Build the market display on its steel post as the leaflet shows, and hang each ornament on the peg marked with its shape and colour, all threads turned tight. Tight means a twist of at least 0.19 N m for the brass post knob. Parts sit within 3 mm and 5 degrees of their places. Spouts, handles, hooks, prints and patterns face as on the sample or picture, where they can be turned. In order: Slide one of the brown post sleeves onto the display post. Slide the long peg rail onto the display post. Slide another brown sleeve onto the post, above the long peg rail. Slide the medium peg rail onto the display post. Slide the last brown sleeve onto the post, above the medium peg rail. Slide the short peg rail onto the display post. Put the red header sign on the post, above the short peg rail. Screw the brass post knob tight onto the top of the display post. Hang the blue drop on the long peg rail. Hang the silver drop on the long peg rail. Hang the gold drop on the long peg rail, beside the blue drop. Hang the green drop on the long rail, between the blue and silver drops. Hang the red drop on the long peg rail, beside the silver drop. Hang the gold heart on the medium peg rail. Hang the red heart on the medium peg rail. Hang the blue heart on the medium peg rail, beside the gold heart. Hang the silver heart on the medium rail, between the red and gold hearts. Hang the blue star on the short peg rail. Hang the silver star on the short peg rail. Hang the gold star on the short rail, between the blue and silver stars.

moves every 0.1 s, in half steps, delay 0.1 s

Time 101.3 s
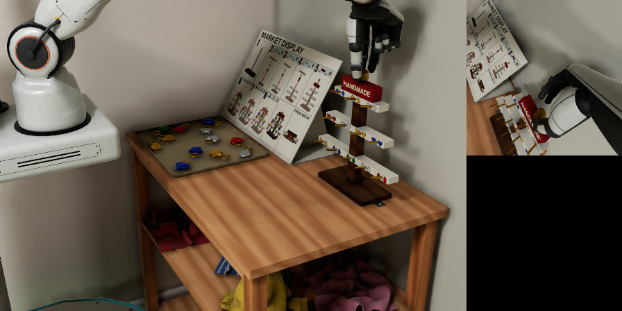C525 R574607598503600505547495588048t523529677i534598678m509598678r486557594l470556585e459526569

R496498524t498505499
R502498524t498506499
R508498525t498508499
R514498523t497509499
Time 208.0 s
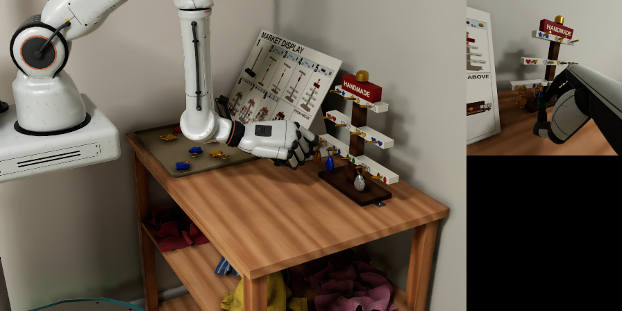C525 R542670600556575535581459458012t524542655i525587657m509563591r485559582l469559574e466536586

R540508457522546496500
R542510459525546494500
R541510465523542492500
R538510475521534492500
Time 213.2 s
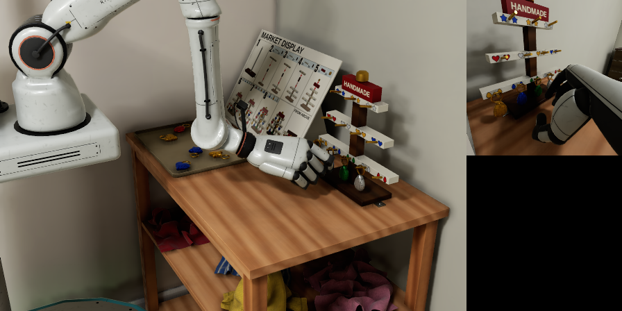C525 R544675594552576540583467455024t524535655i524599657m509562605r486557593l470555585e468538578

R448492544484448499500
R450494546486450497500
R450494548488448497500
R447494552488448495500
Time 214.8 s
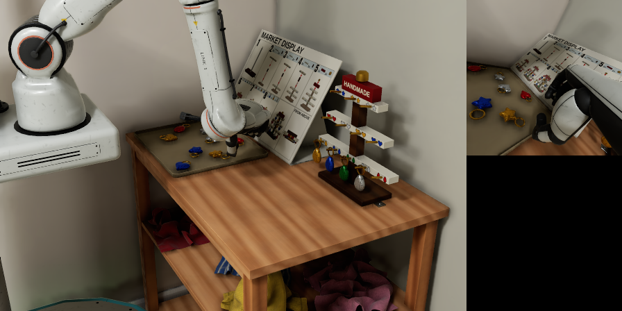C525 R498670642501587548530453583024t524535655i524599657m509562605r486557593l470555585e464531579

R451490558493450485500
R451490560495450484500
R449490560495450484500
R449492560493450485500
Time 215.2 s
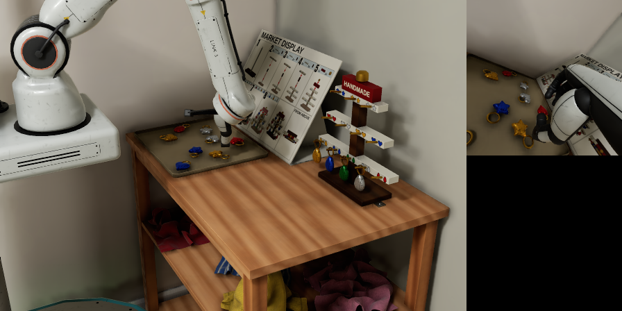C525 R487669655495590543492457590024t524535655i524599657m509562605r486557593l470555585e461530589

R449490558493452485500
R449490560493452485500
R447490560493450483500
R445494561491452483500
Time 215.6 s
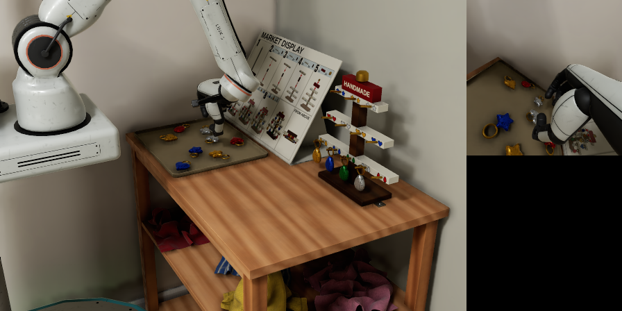C525 R477668665492593535459464584024t524535655i524599657m509562605r486557593l470555585e457528597

R443494561491452483500
R443496561491454483500
R443498559491454483500
R441506559492454481500
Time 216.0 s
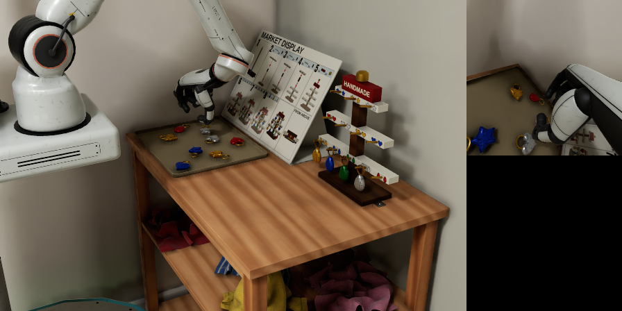C525 R463668680494597524424480562024t524535655i524599657m509562605r486557593l470555585e447527613

R443514555490456481500
R454522544489462483500
R467528533493468487500
R481528516495478492500
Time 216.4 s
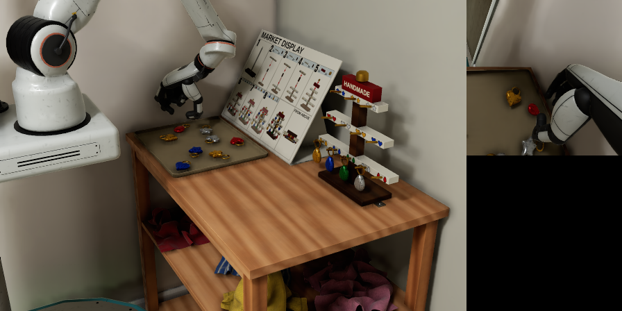C525 R454673690500599515407495537024t524535655i524599657m509562605r486557593l470555585e441531624

R492524505497486494500
R498512500500494498500
R498502498
hold
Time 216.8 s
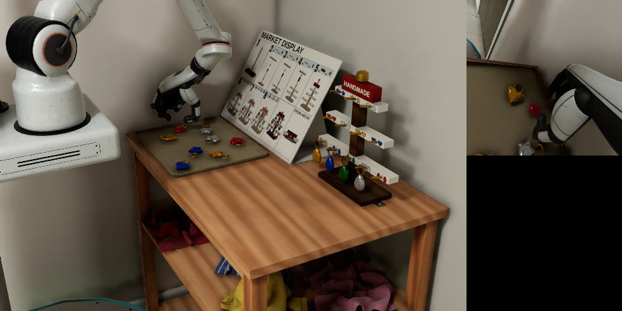C525 R452677691502599514405497531024t524535655i524599657m509562605r486557593l470555585e441534627

hold
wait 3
R500498496
hold
hold
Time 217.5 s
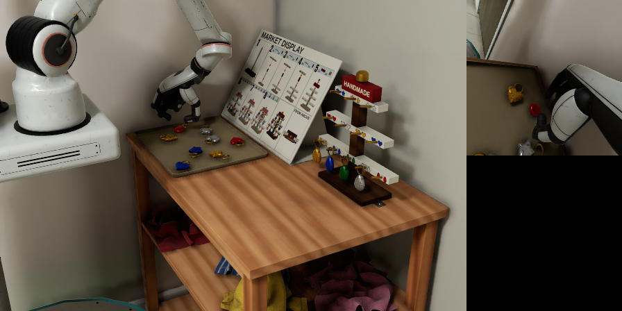C525 R453677691502599514405497531024t524535655i524599657m509562605r486557593l470555585e441534627

hold
R503506494
R507516493500498498500
R504524494
R500526498500500500500
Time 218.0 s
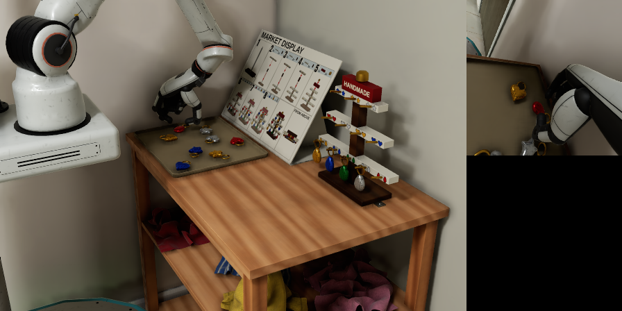C525 R454679690502599514405498531024t524535655i524599657m509562605r486557593l470555585e442535627

R498524498
R500520498
R500510498
hold
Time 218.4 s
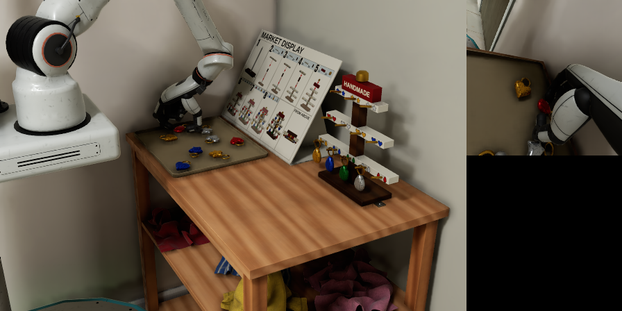C525 R454685690502599514405498531024t524535655i524599657m509562605r486557593l470555585e443539629

R498498498
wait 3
Rt501506500i501495500
hold
Ri500495500
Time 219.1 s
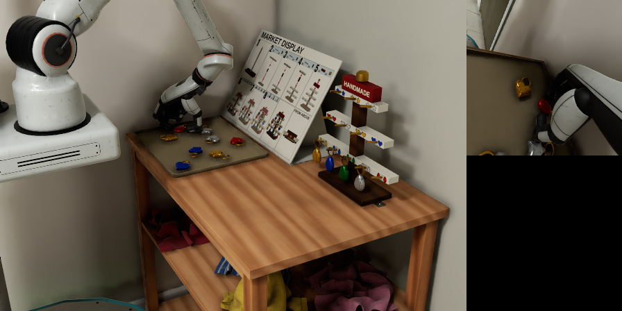C525 R454685690502599514405498531021t524537655i524596657m509562605r486557593l470555585e444539629

Ri500495500
Ri500495500
Rt500501500i501495500
Rt500502500i501494500
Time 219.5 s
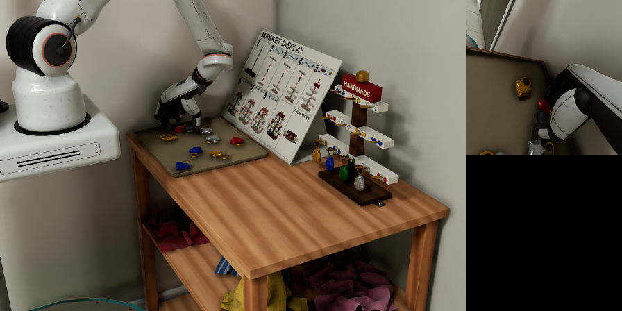C525 R454685690502599514405498531015t525541655i524592657m509562605r486557593l470555585e444539629

Rt500503500i501494500
Rt500500499i500498499
Rt500502498i500497497m500500497r500500497l500501497
Rt500503498m500500495r500500496l501500496
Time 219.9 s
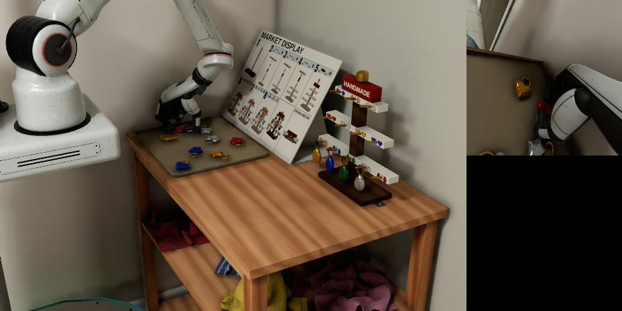C525 R454685690502599514405498531013t524541655i525588657m509562605r486557593l470555585e443539629

Rt500505499i500496499r500500496l501500496
Rm500500495r500500496l501501496
Rm500500496r500501496l501501496
Ri501496498m500500496r500501496
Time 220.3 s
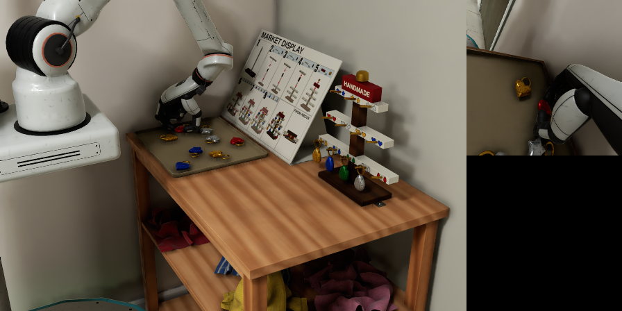C525 R454685690502599514405498531012t524542655i525588657m509562599r486557588l470556579e444539629

R501492494502500498500m500500496r500501496l500501497
R503480488506502495500m500500496r500501496l500501497
R514468475511506489500
R528462456515508483500m500501497r499502498l500501498
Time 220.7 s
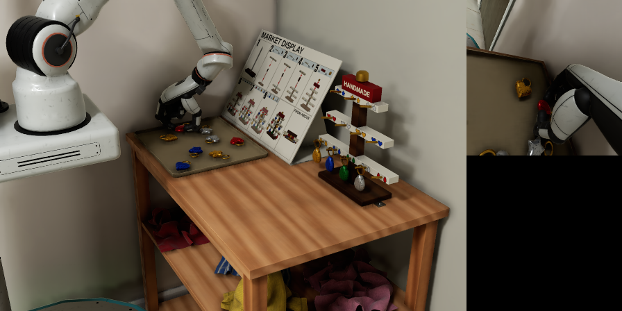C525 R454682689505598517405500532012t524542655i525588657m509562594r486558583l470558575e442533625

R540464433518510481500
R553468416520510480500
R562474409520510478500
R566478405518510477500
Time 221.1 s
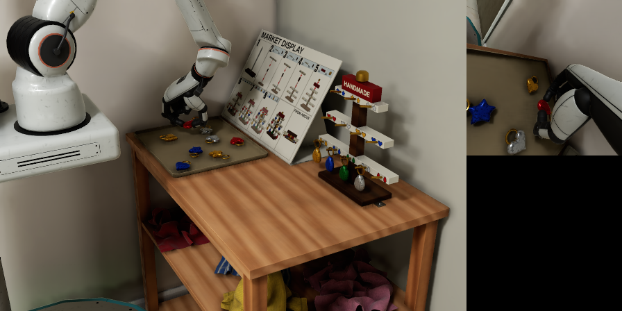C525 R465675675521593530408508539012t524542655i525588657m509563591r485560582l469559574e442521611

R567482403518510477500
R569486404516510479500
R571490404516510479500
R570492408516510479500
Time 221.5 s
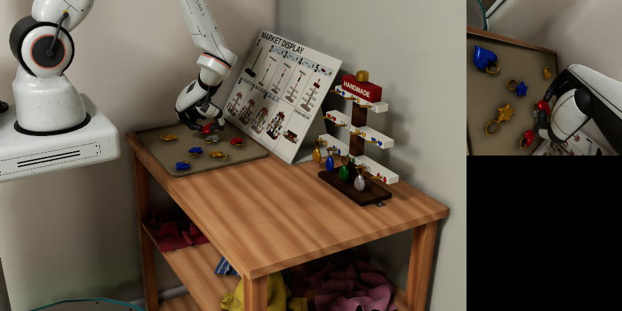C525 R481671655538583541414516548012t524542655i525588657m509563591r485560582l469559574e446517595

R572494406514510479500
R574494406514510479500
R572496406514510479500
R574498406514508479500
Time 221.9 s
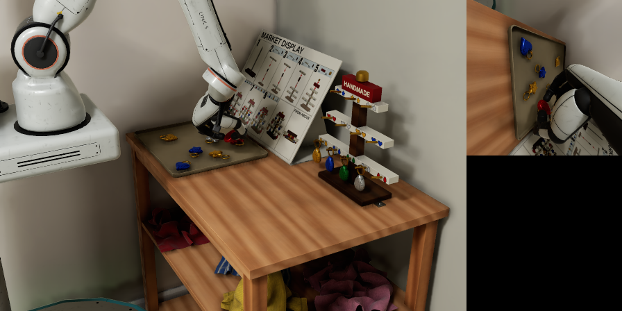C525 R498669635553571547420522556012t524542655i525588657m509563591r485560582l469559574e452518580

R576500408516508481500
R578500408516510481500
R578502408514510479500
R576502412514508479500
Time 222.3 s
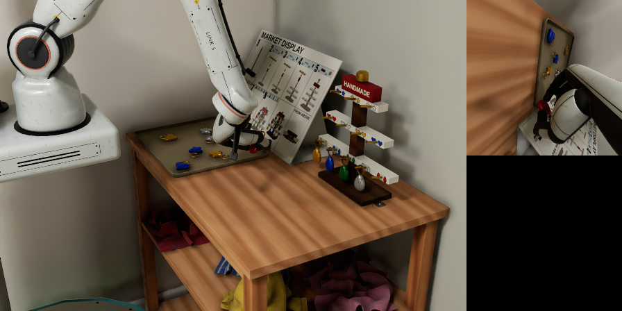C525 R515668615565556552427525564012t524542655i525588657m509563591r485560582l469559574e459526565

R578502412514508481500
R580502413516508481500
R578504414516508479500t501505498i500497499
R580506413514508479500
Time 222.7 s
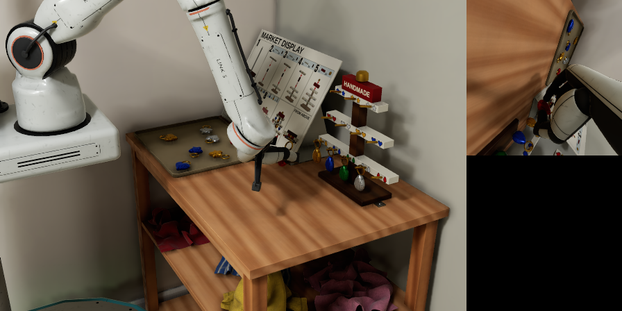C525 R531668598573543554433526570012t524542655i525588657m509563591r485560582l469559574e463534554

R579506416514508479500
R583506419516508479500
R581508423516508479500
R585510423518508479500
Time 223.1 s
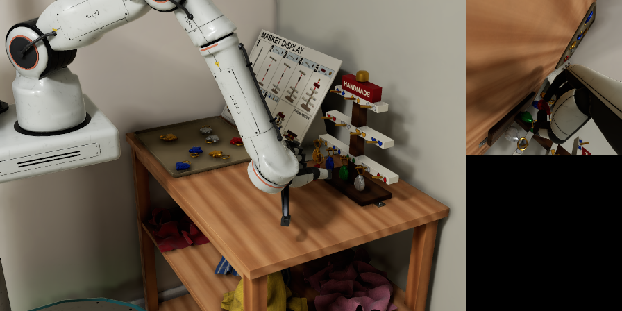C525 R552668577581522554442527577012t525542654i525588657m509563591r485560582l469559574e469555539

R580510435516508479500
R571510450516508479500
R555508471513508483500
R537508489509508487500
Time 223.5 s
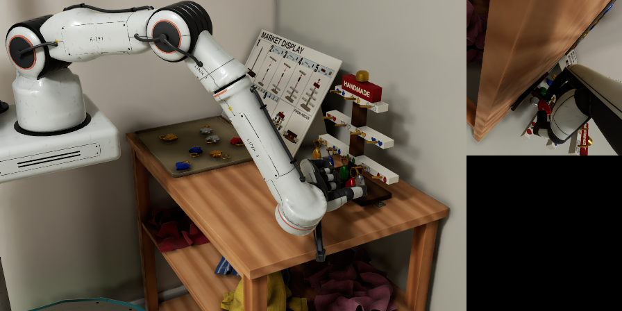C525 R567669564585506553448525582012t525542654i525588657m509563591r485560582l469559574e472572533

R522504498507506491500
R508502503
hold
hold
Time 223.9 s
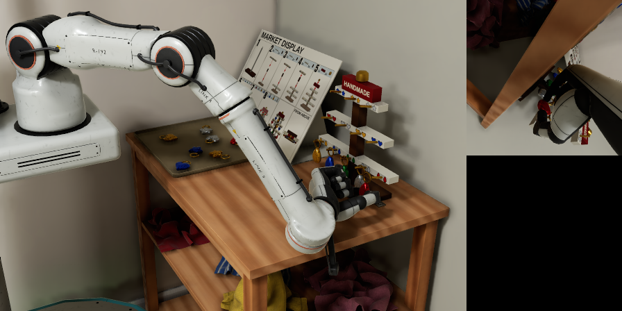C525 R573671562587498550452524584012t525542654i525588657m509563591r485560582l469559574e472581533

hold
hold
hold
R498496504
hold
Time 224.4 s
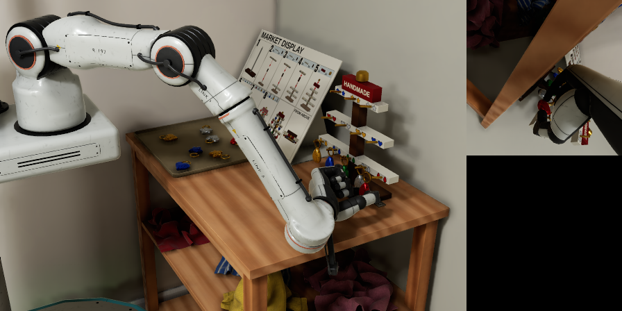C525 R573671562587498550452524585012t525542654i525588657m509563591r485560582l469559574e473580533

hold
hold
R505500506500500502500
R515502511502500502500
R519504514
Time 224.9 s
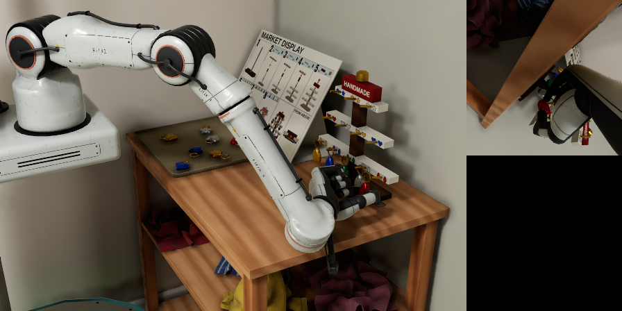C525 R574671563587498549452523585012t525542654i525588657m509563591r485560582l469559574e473582534

R517508512
R513512509
R508512505
R502508502
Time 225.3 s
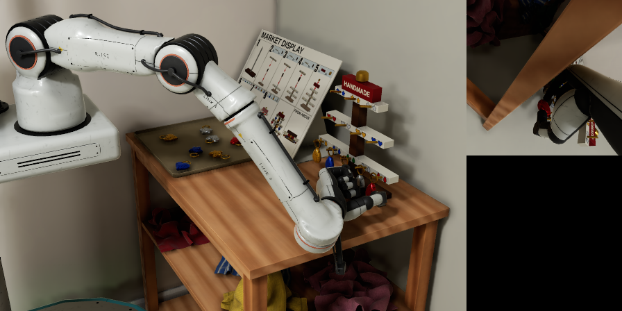C525 R578674565587498550452523585012t525542654i525588657m509563591r485560582l469559574e474587536

hold
hold
Rt500503499
Rt500501500i500499500
Rt500499500i500501500
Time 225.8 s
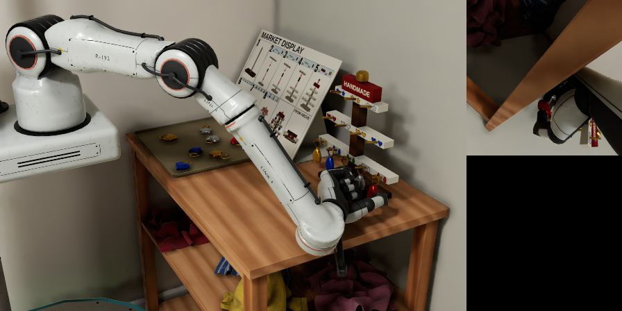C525 R579674565587498549452523585012t525542654i525588657m509563591r485560582l469559574e474587536

Rt500499500i500502500
R496498502500500500500t500498500i500502500
Rt500497500i500503500
Rt500494500i499507500m500500502r500499502l500499502
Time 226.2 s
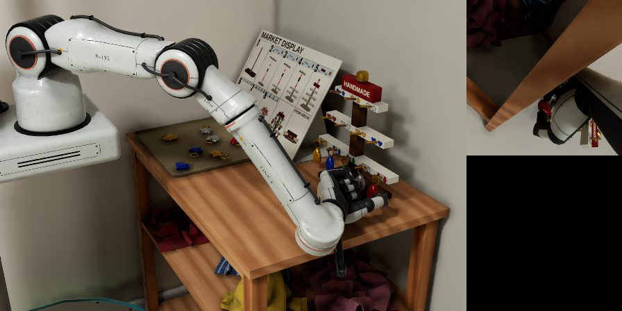C525 R579674565587498550452522585015t524541655i525590657m509563591r485560582l469559574e474587536

Rt498491502i498511499m500499507r500500504l501498505
Rt499493500i499509499m500500509r500499505l500499505
Rm500500509r500500505l500500505
Rt500500499m500500507r500500505l500500504
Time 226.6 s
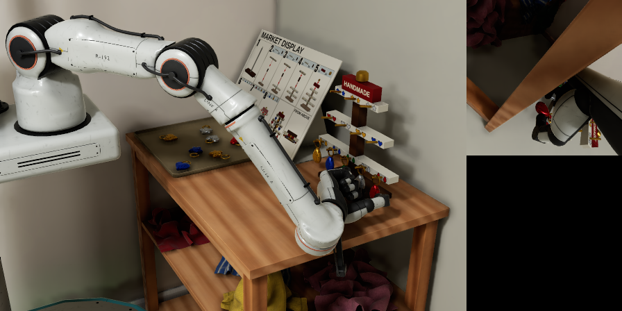C525 R579674565587498549452522585029t523532655i523601656m509563599r486559586l469557579e474587536

Rm500499505r500500503
Rr500500503l501500502
Rr500499502l501499502
R496498500r500499502
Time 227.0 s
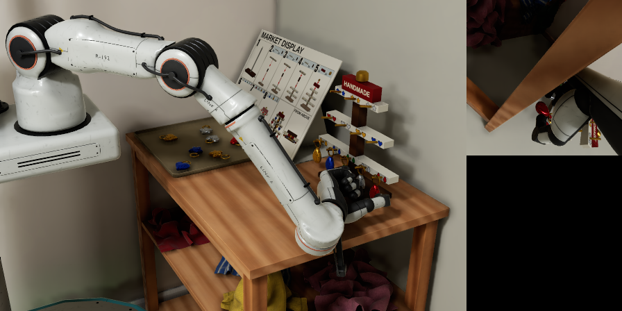C525 R579674565587498549452522585028t523532655i523601656m509562605r486559591l469557583e474587536

R488498495r500499502
R479496492r500499502l501499501
R476492498498502504500
R477486508493504509500
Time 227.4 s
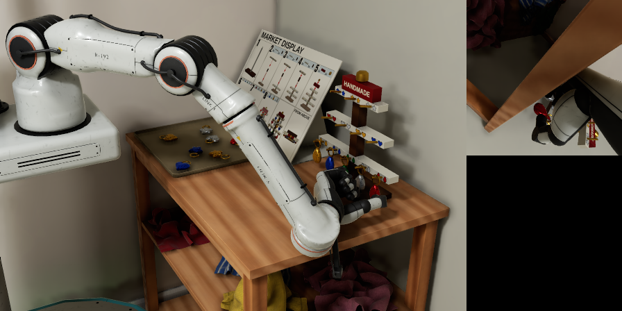C525 R575674564587500549453522585028t523532655i523601656m509562605r486557594l470555584e473583535

R472478528487506517500
R464472545478506522500
R455468558472504522500
R449468562468504519500
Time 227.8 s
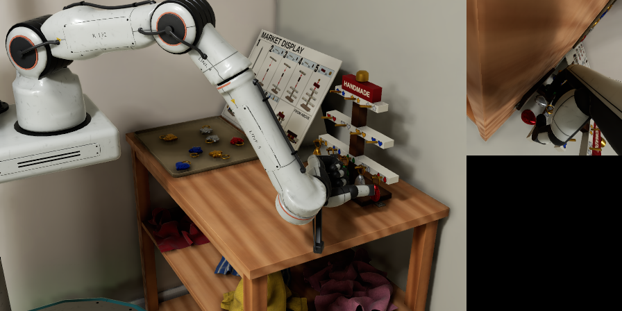C525 R568670573588518543453529584028t523532655i523602656m509562605r486557594l470555585e472559541

R442468569464502517500
R433468577463498515500
R425468584463496513500
R418470587465498511500
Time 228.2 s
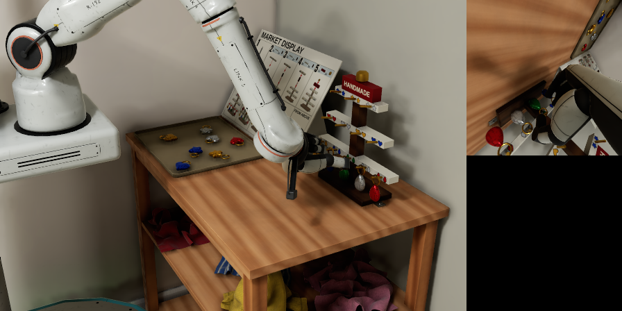C525 R554665588586538535450546573028t523532655i523602656m509562605r486557594l470555585e463533557

R416476587469500511500
R414480587475500512500
R410482587481502512500
R410484587487506511500
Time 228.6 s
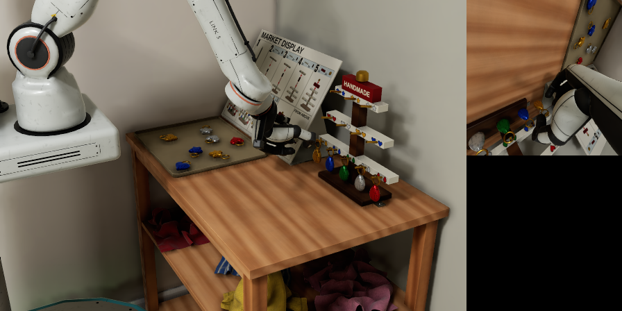C525 R535661607583550525447556563028t523532655i523602656m509562605r486557594l470555585e450516573

R410488585493510513500
R409492582497514516500
R409494580503518516500
R409498578508522519500
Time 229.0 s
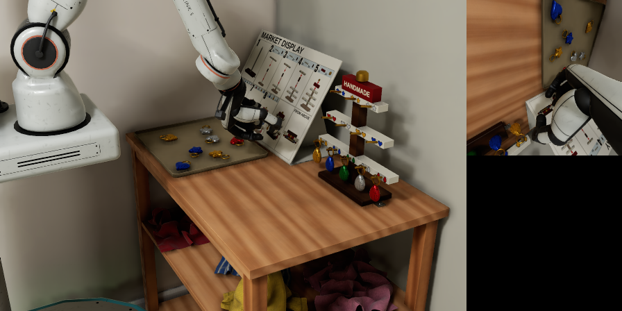C525 R515659625579559514449553567028t523532655i523602656m509562605r486557594l470555585e437509585

R411500577512526521500
R416502571516530521500
R422504566518534522500
R427506560520536524500
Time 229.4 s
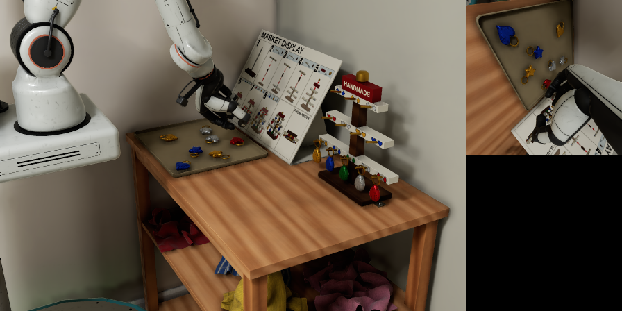C525 R498660638572569503458541581028t523532655i523602656m509562605r486557594l470555585e430506591

R435506555520536524500
R440506549520538524500
R442508547522540524500
R444508543522540522500
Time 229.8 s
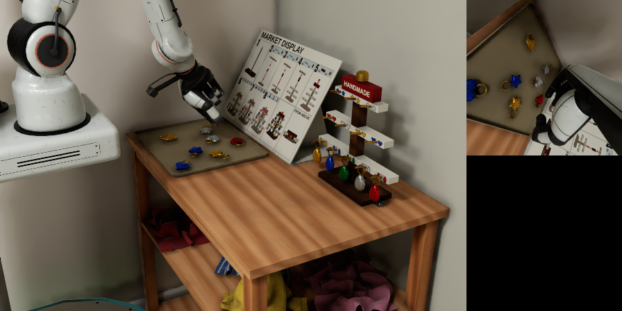C525 R483662650558581493479523595028t523532655i523602656m509562605r486557594l470555585e425506597

R451510538520540522500
R453510536518542522500
R455510532518542522500
R453510532518544522500
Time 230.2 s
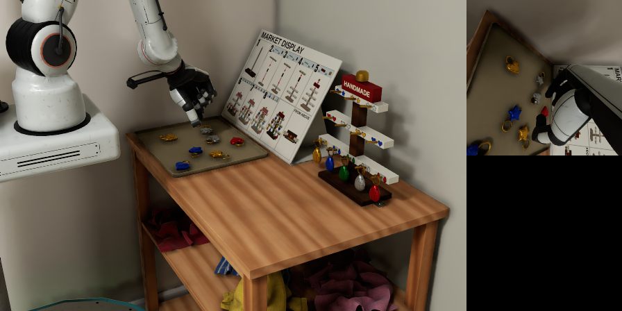C525 R470666659538592489513507599028t523532655i523602656m509562605r486557594l470555585e421507604

R455512528518544520500
R457512528519544518500
R462514525517544517500
R462514523517546517500
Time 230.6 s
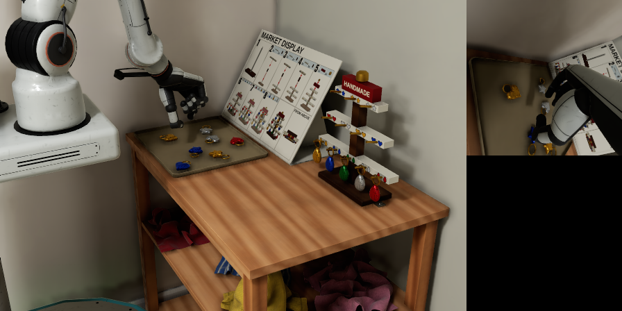C525 R460669666521597491545498589028t523532655i523602656m509562605r486557594l470555585e418508611

R462516521515546517500
R464516519515546515500
R466518517513544513500
R471518514511538511500
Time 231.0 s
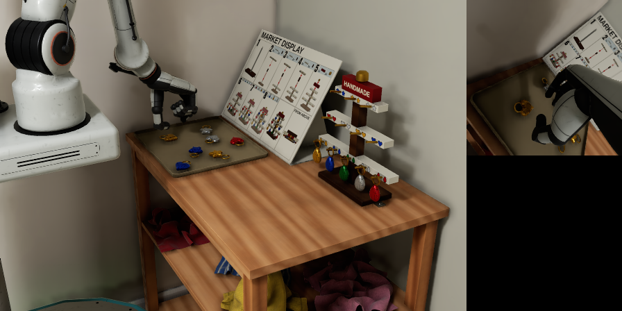C525 R451673671506600498574497567028t523532655i523602656m509562605r486557594l470555585e413511618

R479514508507530507500
R488512505504520504500
R492510501502510502500
hold
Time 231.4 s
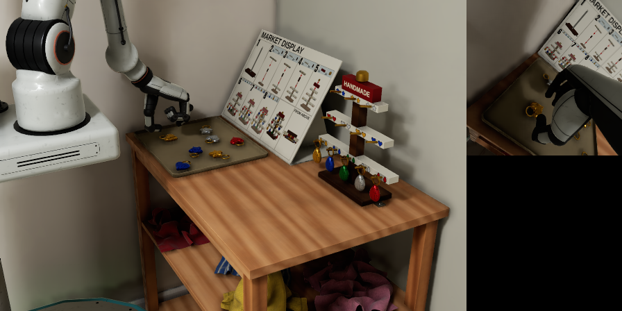C525 R447677672502600501585498553028t523532655i523602656m509562605r486557594l470555585e411514623

R500498498500500500500
R500498498
hold
hold
hold
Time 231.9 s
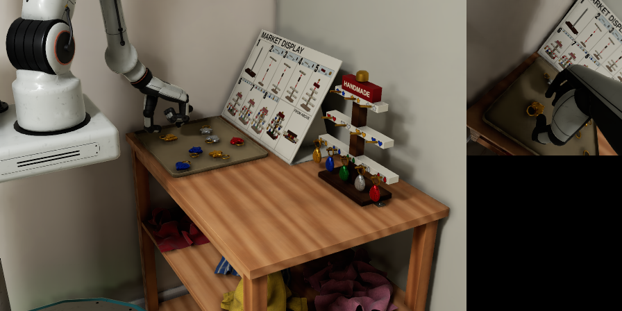C525 R447677672502600501585498553028t523532655i523602656m509562605r486557594l470555585e411514623

hold
R502500496
hold
R500498498
hold
R498500498
R498508496
